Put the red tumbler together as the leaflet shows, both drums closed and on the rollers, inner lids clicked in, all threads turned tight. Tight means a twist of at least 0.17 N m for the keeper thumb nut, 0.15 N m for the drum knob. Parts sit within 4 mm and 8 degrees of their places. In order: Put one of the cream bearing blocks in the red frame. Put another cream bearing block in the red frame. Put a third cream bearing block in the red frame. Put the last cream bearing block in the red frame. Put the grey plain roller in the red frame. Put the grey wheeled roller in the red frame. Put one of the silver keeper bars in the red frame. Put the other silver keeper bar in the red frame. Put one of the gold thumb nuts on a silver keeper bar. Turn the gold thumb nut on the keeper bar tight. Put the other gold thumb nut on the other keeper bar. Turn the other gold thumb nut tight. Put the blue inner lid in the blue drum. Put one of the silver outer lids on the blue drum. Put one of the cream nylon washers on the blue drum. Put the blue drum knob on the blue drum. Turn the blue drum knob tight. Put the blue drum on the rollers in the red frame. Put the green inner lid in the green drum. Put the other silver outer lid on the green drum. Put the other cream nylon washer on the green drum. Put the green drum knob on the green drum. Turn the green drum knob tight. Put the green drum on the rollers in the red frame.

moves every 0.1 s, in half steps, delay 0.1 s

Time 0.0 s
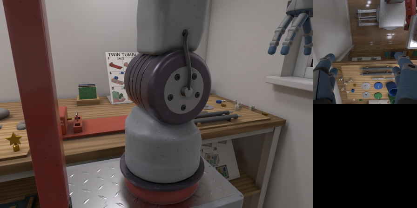C516 R600501384501600500406501467126t518426647i518574647m482574647r482426647e519414343

hold
B500497503
B500489510
B500478520
B500467531
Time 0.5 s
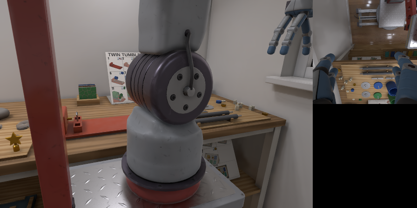C516 R601501387501600500406501465126t518426647i518574647m482574647r482426647e519414343

B500457540
B498449548
B495443553
B493438558
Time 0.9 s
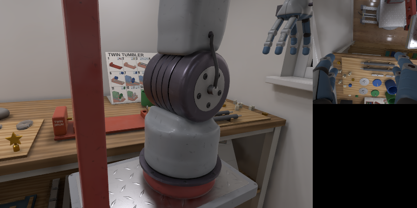C516 R604501401501600500412501453126t518426647i518574647m482574647r482426647e527414348

B490435560
B487435561
B485437560
B482441557
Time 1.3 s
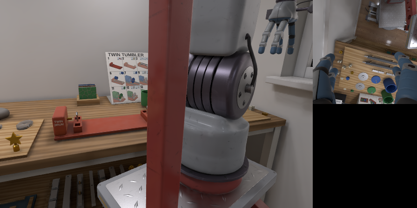C516 R607501419501600500422501438126t518426647i518574647m482574647r482426647e541414353

B481447552
B482455545
B484464538
B487473529
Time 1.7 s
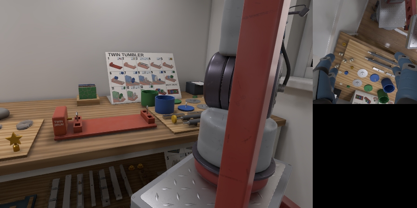C516 R608501430501600500432500427126t518426647i518574647m482574647r482426647e554414356

B491482519
B495492508
hold
hold
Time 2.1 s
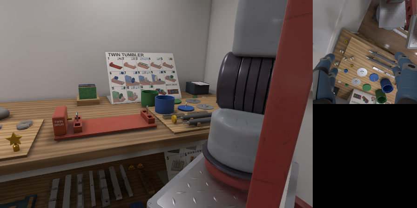C516 R609501433501600500436500424126t518426647i518574647m482574647r482426647e559414356

hold
hold
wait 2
R500498500
Re494512500
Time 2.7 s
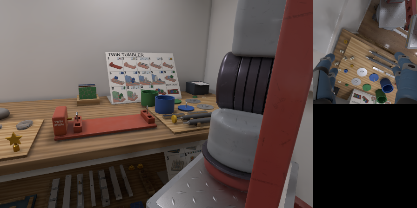C516 R609501433501600500435500424126t518426647i518574647m482574647r482426647e559414356

R499500501e492522500
Re492522500
R500500500
R500500500
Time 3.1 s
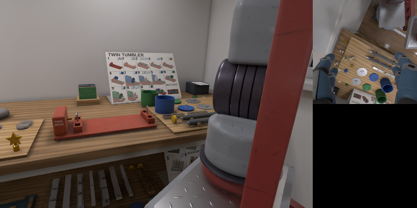C516 R608501433501600500435500424126t518426647i518574647m482574647r482426647e558417356

hold
hold
R499506507499502499500t500502500i500498500m500498500r500502500
R497512517499504499500t500505500i500495500m500495500r500505500
R496524524500504500500t500508500i500492500m500492500r500508500
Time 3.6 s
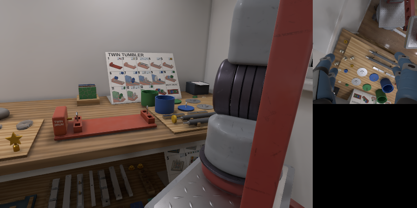C516 R608501433501600500435500424126t518427647i518573647m482573647r482427647e558417356

R495536528500504500500t500510500i500490500m500490500r500510500
R493548535500506500500t500510500i500490500m500490500r500510500
R492558543500508500500t500508500i500489500m500489500r500511500
R492562545501508501500t500506500i500489500m500489500r500511500
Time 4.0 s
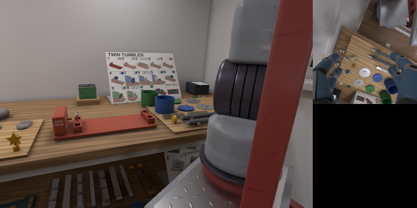C516 R607509440501600499432500426107t518438647i518562647m482562647r482438647e561418362

R492566545501506501500t500505500i500489500m500489500r500511500
R492568545501506499500t500506500i500489500m500489500r500511500
R491568544501508499500t500507500i500489500m500489500r500511500
R492566543500508500500t500508500i500489500m500489500r500511500
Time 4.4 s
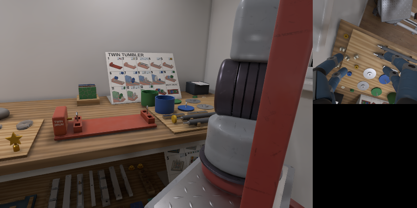C516 R606523450501600499428500430087t518446647i518549647m482549647r482451647e565422374

R493568544500506500500t500508500i500489500m500489500r500511500
R493570544501506501500t500508500i500489500m500489500r500511500
R492568543501506501500t500509500i500495500m500495500r500505500
R492568540501506499500t500509500i500495500m500495500r500505500
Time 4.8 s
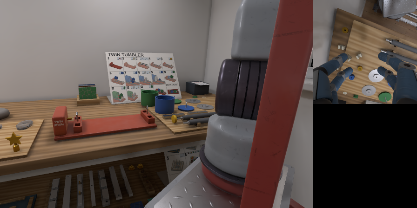C516 R604536458501600499425500434066t518455647i518537647m482537647r482463647e570427386

R492566540501508499500t500509500
R493560535t500505500
R495552528500504500500t500505500
R496542518500504500500t500506499i500490498m500490498r500510498
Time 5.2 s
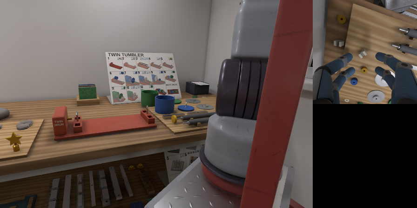C516 R602552468501600500422500438049t518466647i518531647m482531647r482469647e573434398

R497532514t500502500i500499500m500499500r500501500
R499518507t500501500i500501500m500501500r500499500
hold
hold
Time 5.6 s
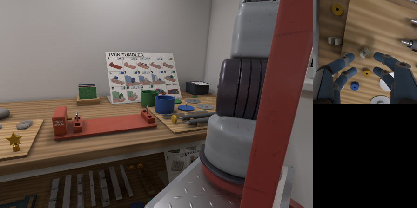C516 R602560471501600499421500439042t518470647i518528647m482528647r482472647e574437403

hold
R499510501501500501500t500502500i500498500m500498500r500502500
R497520503t500504499i500494499m500494499r500506499
R497526503t500512497i500483496m500483496r500517496
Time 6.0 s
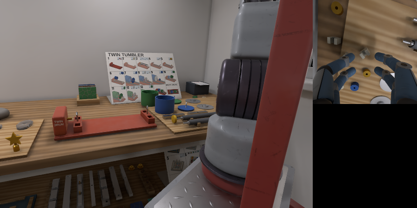C516 R601561471500600500421500439042t518471647i518529647m482529647r482471647e574438404

R499524501t500502500i500498500m500498500r500502500
R500520500t500498501i500504501m500504501r500496501
R500514500
hold
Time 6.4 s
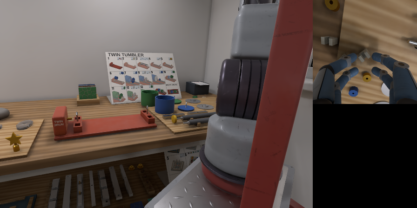C516 R601566472500600500421500439034t518475646i518525646m482525646r482475646e575440406

Rt500499500
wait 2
Rt500504500i500497500m500497500r500503500
Rt500505500i500495500m500495500r500505500
Rt500505500
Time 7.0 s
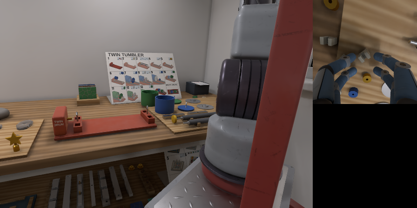C516 R601566472500600500421500439037t518474647i518527647m482527647r482473647e575440407

Rt500505500i500495500m500495500r500505500
Rt500502499i500498499m500498499r500503499
Rt500503499i500495499m500495499r500505499
R500496500t500503499
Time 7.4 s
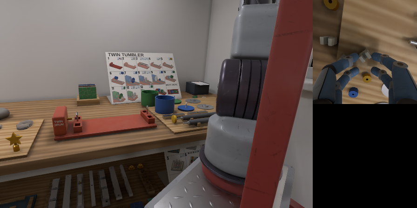C516 R601566472500600500421500439027t518479647i518522647m482521646r482479646e575440407

R500488500t500504499i500494499m500496499r500504499
R500480500
R500474500
R489466494500498500500
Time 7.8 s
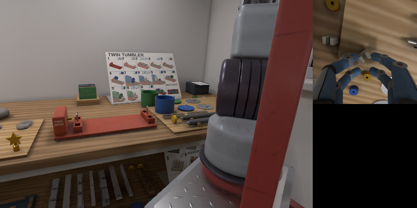C516 R601564472500600500421500439026t518480646i518521647m482517645r482483645e575439405

R469454486500494500500
R440448472500488500500
R412448459500484500500
R392450450500480500500
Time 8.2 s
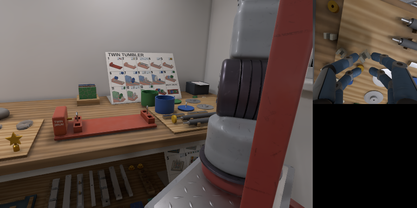C516 R594555469500600500424500435025t518480646i518521647m482517645r482484645e569433398

R385454446499478501500
R382460444499478501500
R381464445499478501500
R379468444499478501500
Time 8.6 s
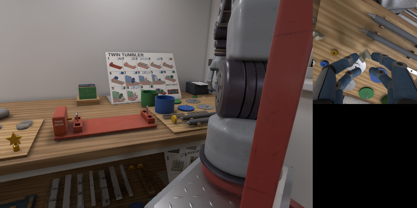C516 R570545457500600500435501424025t518480646i518521647m482517645r482484645e557424383

R378472442499478501500
R378478442499478501500
R376484444499478501500
R376490444499478501500
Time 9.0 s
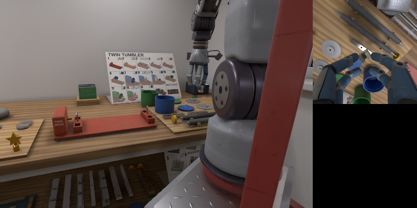C516 R543538445501600500448501415025t518480646i518521647m482517645r482484645e548419369

R375496442499476501500
R376506444500476503500
R376518444500478503500
R385540449499480501500
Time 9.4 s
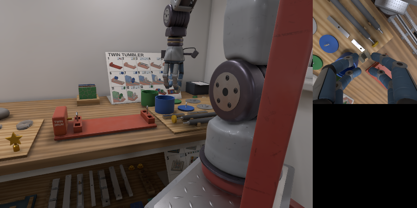C516 R516538432501600501464501407025t518480646i518521647m482517645r482484645e543418362

R399564455499482501500
R426576467499486501500
R459574482
R483556495
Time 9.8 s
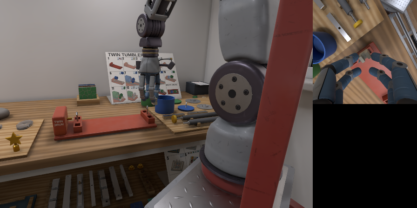C516 R495549422501600500476500403025t518480646i518521647m482517645r482484645e534420367

R496526499
R500506500
hold
R500500500500498500500
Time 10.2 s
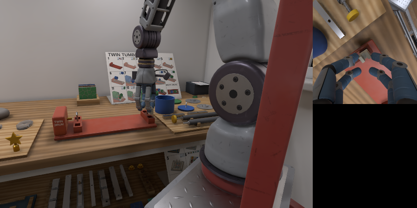C516 R493557422500600500477500403025t518480646i518521647m482517645r482484645e529422372

hold
hold
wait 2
R499500501
hold
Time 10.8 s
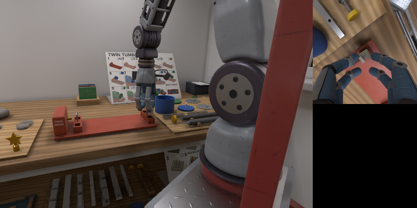C516 R493557422500600500478500403025t518480646i518521647m482517645r482484645e529422372

R499500501
hold
hold
R497508497510502493500
R494518494520502486500
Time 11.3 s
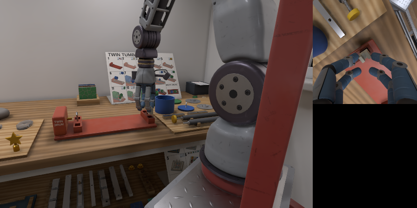C516 R493557422501600501477501403025t518480646i518521647m482517645r482484645e529422372

R493518493524500484500
R494512494522500486500
R496508496514500491500
R497508497
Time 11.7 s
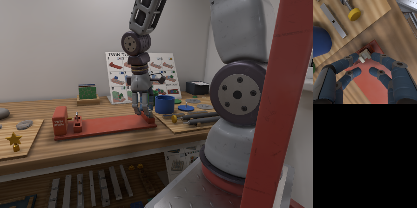C516 R492560421512598517478519404025t518480646i518521647m482517645r482484645e525423371

R499504496
R497504494
R501504499489500506500
R504506504478500514500
